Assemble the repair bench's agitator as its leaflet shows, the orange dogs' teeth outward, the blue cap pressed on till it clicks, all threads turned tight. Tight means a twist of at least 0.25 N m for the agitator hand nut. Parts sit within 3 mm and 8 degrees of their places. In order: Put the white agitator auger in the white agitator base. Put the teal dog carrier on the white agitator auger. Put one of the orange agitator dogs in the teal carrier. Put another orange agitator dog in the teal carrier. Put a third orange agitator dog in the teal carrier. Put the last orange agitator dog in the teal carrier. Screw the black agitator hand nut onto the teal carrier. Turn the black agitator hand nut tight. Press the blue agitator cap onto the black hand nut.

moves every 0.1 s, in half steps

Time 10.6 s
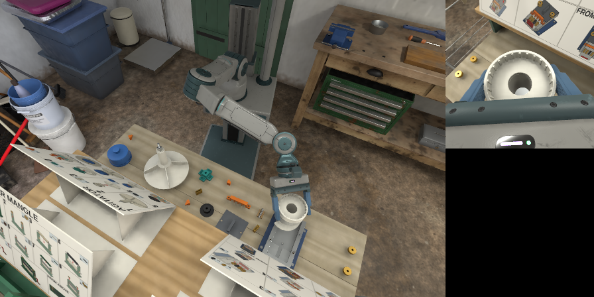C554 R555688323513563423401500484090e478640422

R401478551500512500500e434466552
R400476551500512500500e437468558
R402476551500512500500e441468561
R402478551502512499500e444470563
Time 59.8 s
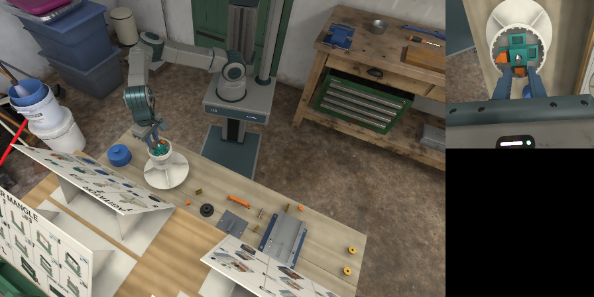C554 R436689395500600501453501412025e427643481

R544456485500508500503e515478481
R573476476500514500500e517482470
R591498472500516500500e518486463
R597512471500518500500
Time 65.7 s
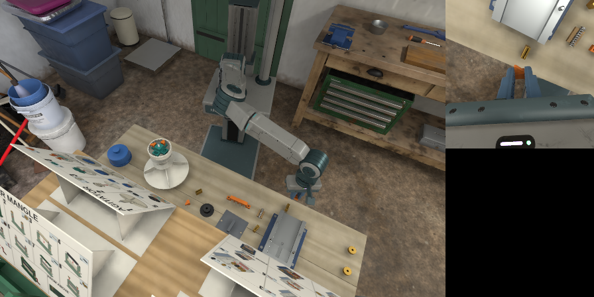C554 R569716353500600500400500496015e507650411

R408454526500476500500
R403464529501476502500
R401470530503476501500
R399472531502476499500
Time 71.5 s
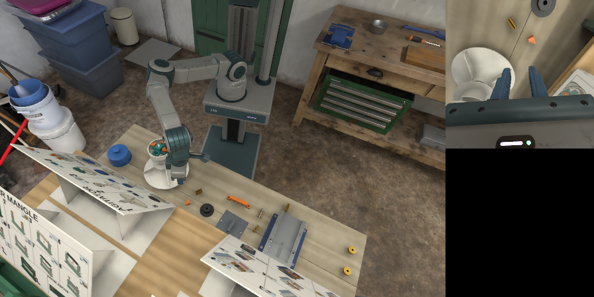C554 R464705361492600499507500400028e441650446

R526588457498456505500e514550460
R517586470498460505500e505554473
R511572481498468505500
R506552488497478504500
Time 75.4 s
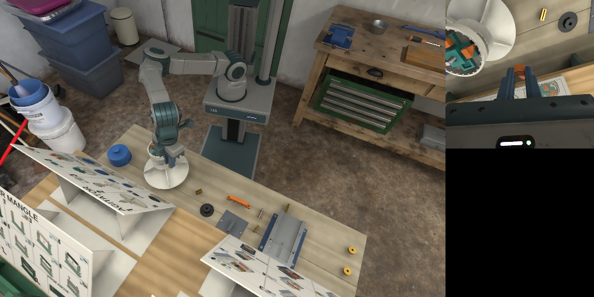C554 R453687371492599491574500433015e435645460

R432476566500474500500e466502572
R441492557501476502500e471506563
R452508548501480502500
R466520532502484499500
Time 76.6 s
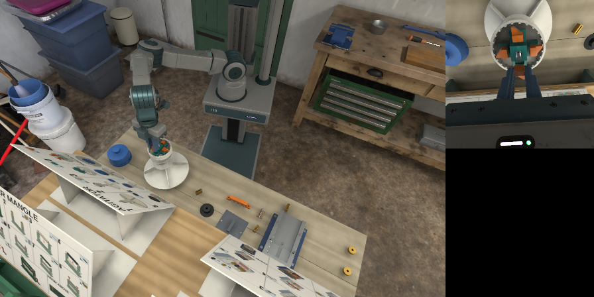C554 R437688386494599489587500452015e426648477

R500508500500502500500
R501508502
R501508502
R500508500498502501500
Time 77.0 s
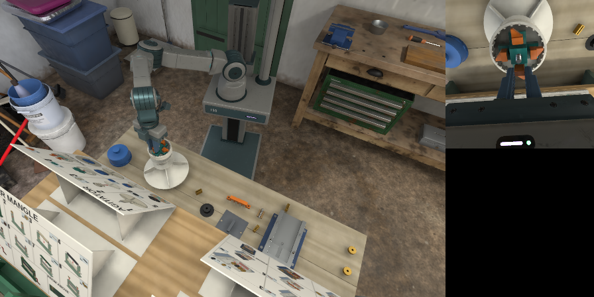C554 R437690387494599489587500451015e426649477

R500508500
R500508500500500500500
R500508500
R500508500
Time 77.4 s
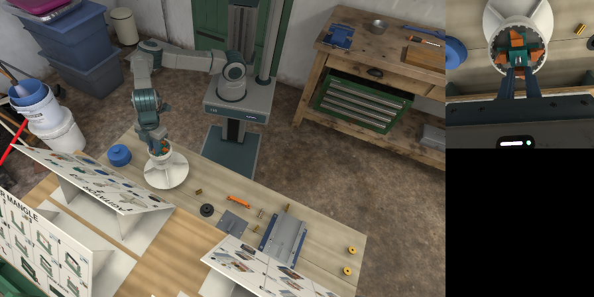C554 R437692387494599489587500450015e426650478

R500508500
R500508500
hold
R500504500
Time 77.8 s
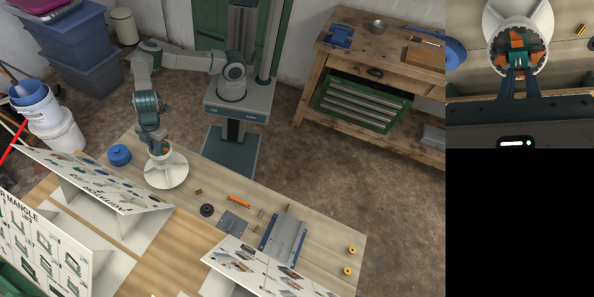C554 R437693387494599489587500450015e425651478

hold
hold
R500500500500500500510
hold
hold
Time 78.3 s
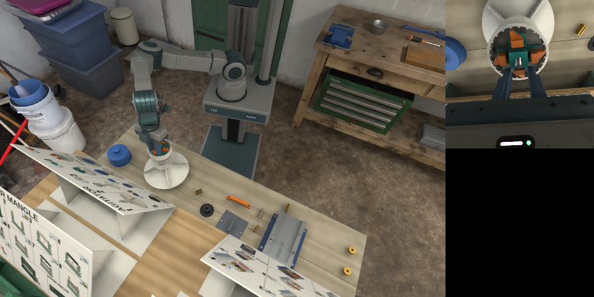C554 R437693387494599489587500450025e425651478

hold
R500496500
R500472500
R505448497500498500525e510480489
R524448482502494499500
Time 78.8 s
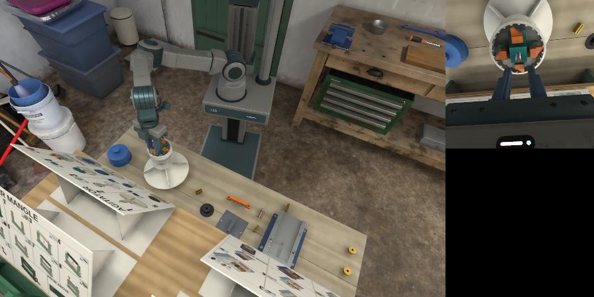C554 R438687386494599489587500451037e426648477

R546468462504492498500
R563502447505492497500
R572534443504490498500
R571552441504490498500
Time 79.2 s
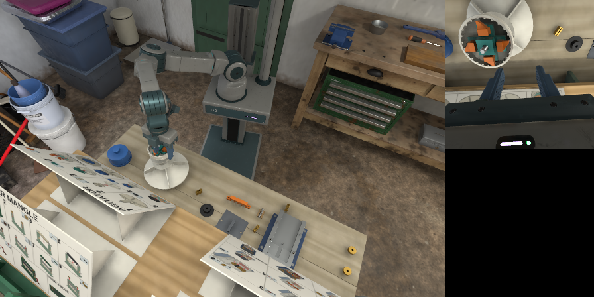C554 R450687376496600492590500457050e432647464

R571552441504490498500e527530427
R573552440504490498500
R572554443504490498500
R571554444504490498500
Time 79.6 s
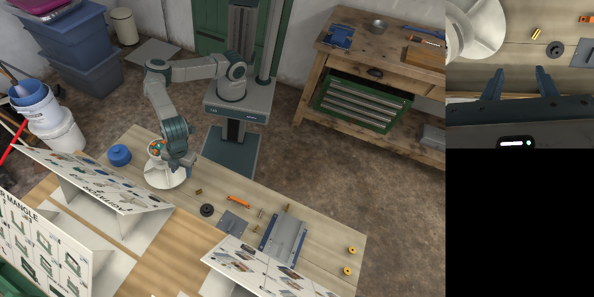C554 R466699364498600495593500464050e439653448

R567558445504490498500
R563566447504490498500
R560572453504490498500e541548442
R548572461504490498500
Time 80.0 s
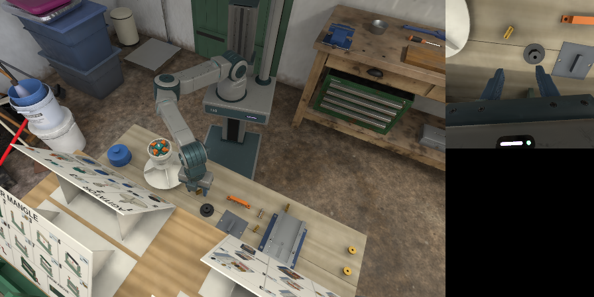C554 R480713352499600498596500471050e449661434

R536570469502492499500
R524556480500494500500
R515540490500496500500
R507520497
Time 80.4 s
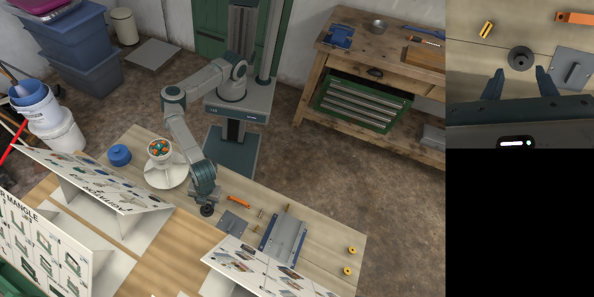C554 R486725348500600500597500476050e454667429

hold
hold
hold
R499520498501504497500
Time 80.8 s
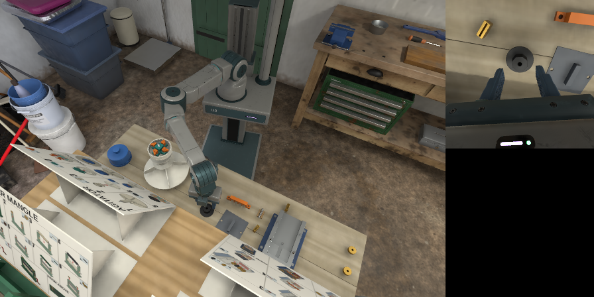C554 R487726347500600500597500475050e454668429

R499540498501510497500
R500548500
R500540500500504500500
R500530500
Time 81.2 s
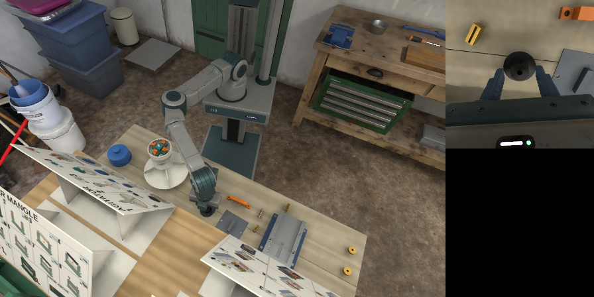C554 R487736347501600500596499471050e453672428

R500524500
R500512500
hold
hold
R500500500500500500460
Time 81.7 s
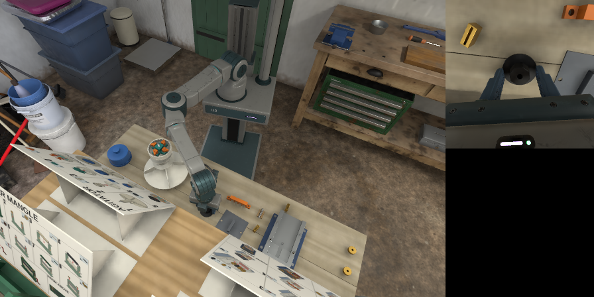C554 R487738347501600500596499471050e453674428

R500500500500500500460
R500500500500500500461
hold
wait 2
R500476500
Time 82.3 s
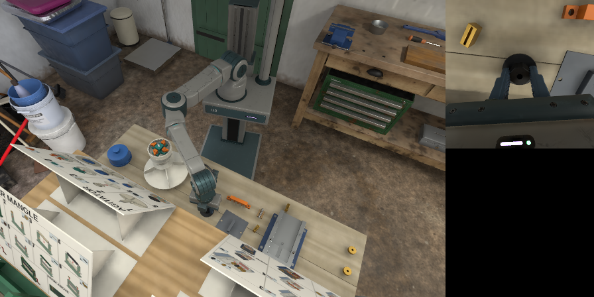C554 R487738347501600500596499471031e453674428

R500452500e502480499
R500436500500504500500e503472501
R497432504500506500500e501468502
R480422514500510500500
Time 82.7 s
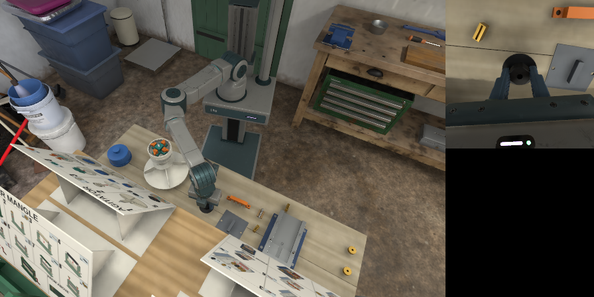C554 R487726347501600500595499468031e454668429

R462420527500512500500
R445424538500514500500
R437432544500514500500
R431436546500514500500
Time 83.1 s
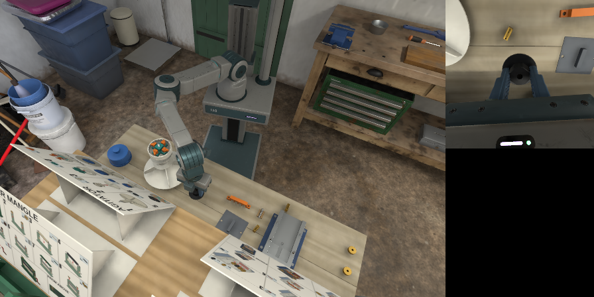C554 R476709355500600500591499459031e446658437

R430440547502516499500e464472550
R430442547502516499500e467474551
R430442549500514500500e469474551
R430440549500514500500
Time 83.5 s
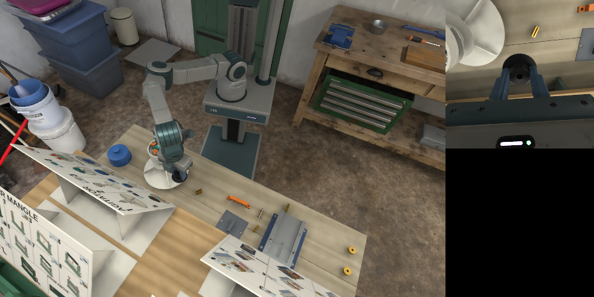C554 R460696365501600499586499449031e439652449

R430444549502514499500e481458553
R428448548503514501500e488448557
R426454549501514502500
R430468547500514500500
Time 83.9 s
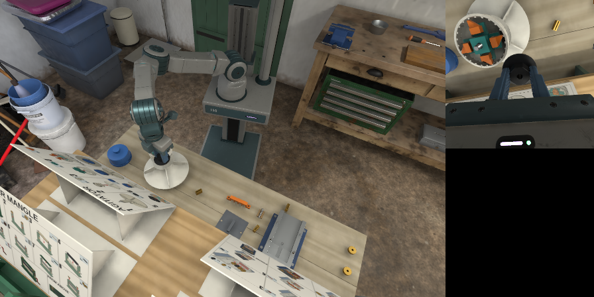C554 R445685376500600500580500440031e435643461

R438486541500512500500
R453498532500508500500
R468504522500506500500
R483504510
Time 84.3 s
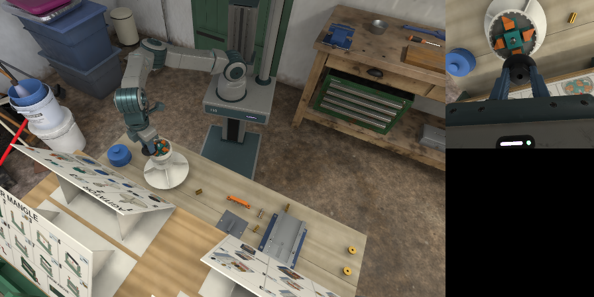C554 R434683383501600500575499434031e431642469

R493502503
hold
hold
R511500514
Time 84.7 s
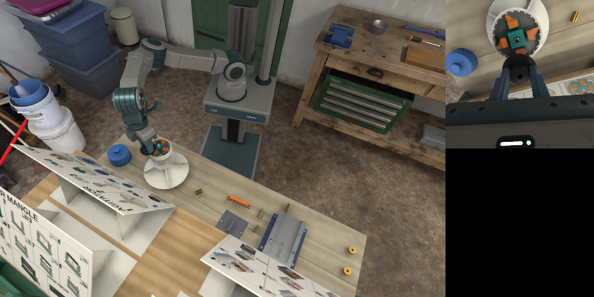C554 R433684383501600500575499434031e431643469

R524500526501500502500
R529500533
R528502531
R521504525
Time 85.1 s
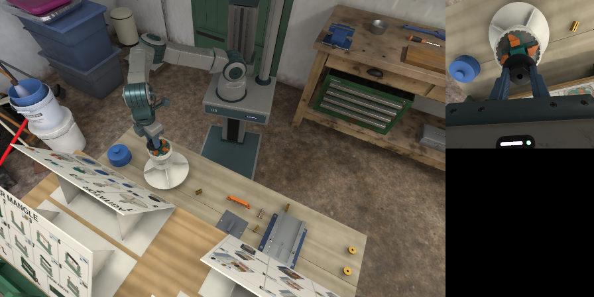C554 R439684390500600500575500434031e430641476

R513504518
R506502508
hold
R500500500
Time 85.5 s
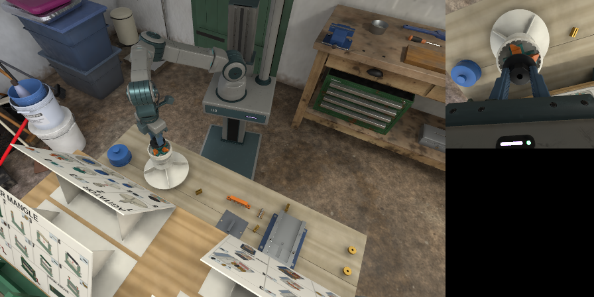C554 R440684392500600500575500434031e429641478

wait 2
R500504500
R500506500
R500508500
R500510500
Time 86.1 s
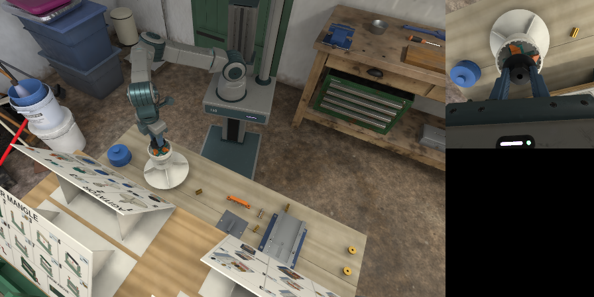C554 R441686392500600500575500434031e429641478

R500510500
R500510500
R500510500
R500510500
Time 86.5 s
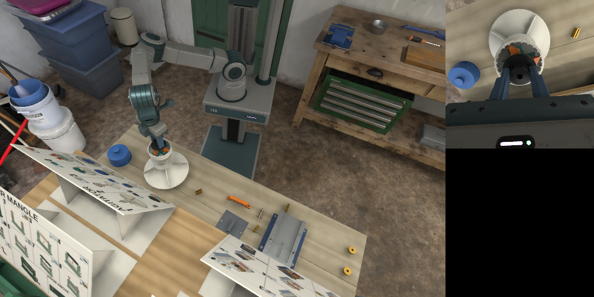C554 R441688392500600500575500434031e429642478

R500506500e496510502
hold
R500500500
hold
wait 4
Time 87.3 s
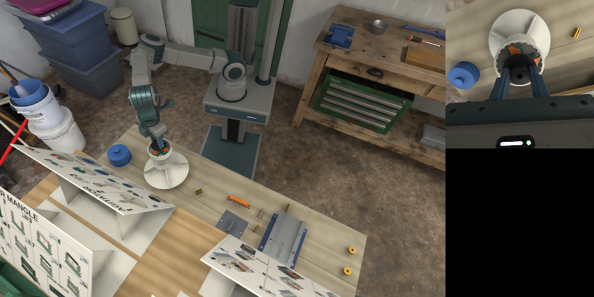C554 R441688392500600500575500434031e428643478

R500500500500542500500
R500500500500586500500
R500500500500602500500
R500500500500602500500
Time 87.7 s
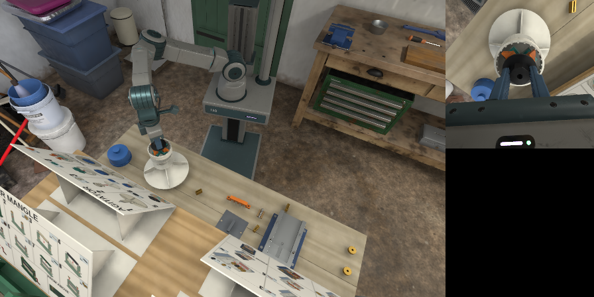C554 R440688392500600500533500406031e430638479

R500500500500602500500
R502500499500604500500e515470504
R502500499500604500500
R502500499500602500500
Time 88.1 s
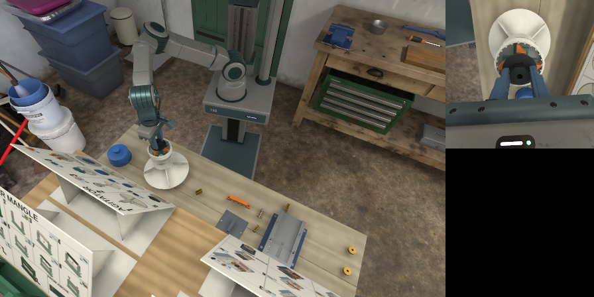C554 R440689392500600500457500409031e434631479

R502498499500602500500
R502498499499604498500e519470502
R501498497499604498500
R501498497500602500500
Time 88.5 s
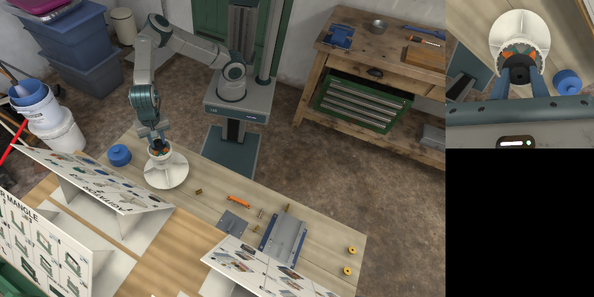C554 R440689392500600500406500466031e438624480

R501498497500602500500
R501498497499602498500
R501498497500604500500e525472497
R501498497500604500500
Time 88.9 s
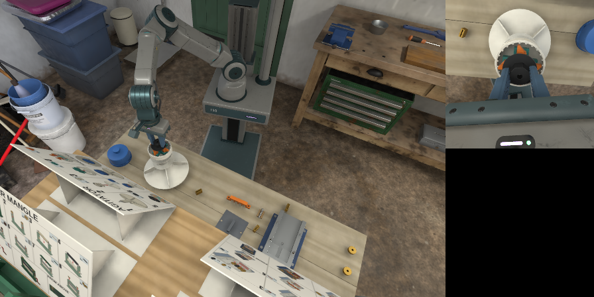C554 R441689392500600501409500541031e444617479

R501498497498602501500
R501498497498602501500
R501498497497602499500
R499498498499602498500
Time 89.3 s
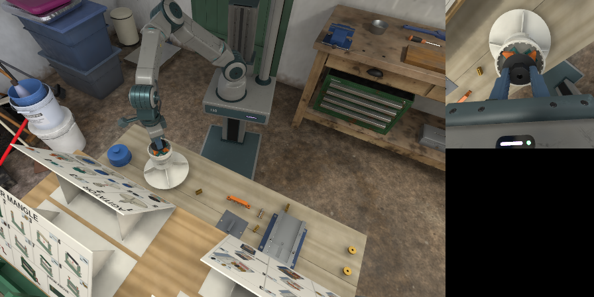C554 R441689392500600500464500593031e451610477

R499498498500604500500e529478491
R499498498498604501500
R499498498498602501500
R499498498500602500500
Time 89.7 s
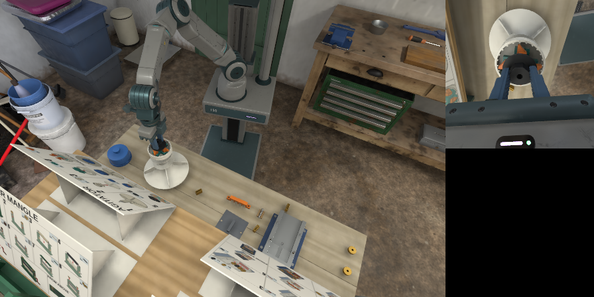C554 R441689392500600500540500592031e458605475

R499498498500602500500e519488493
R499496498498596501500e508494498
R499496498498560501500
R499496498500522500500
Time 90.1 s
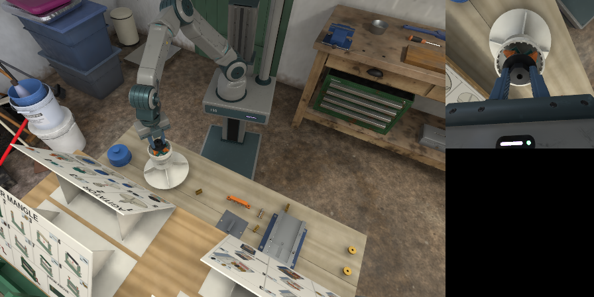C554 R440689392500600500587500549031e461604474

hold
hold
R500500500500500500500
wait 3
R500500500500500500510
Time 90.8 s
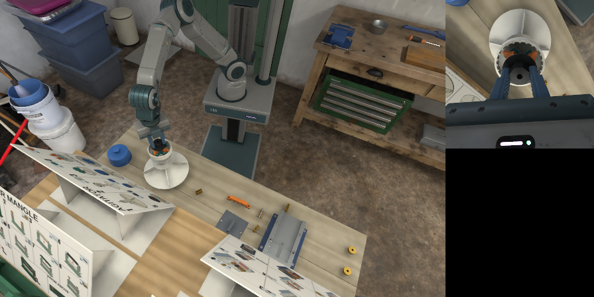C554 R440689392500600500588500547031e461604473

hold
hold
hold
R500500500500496500500
R500500500500462500500
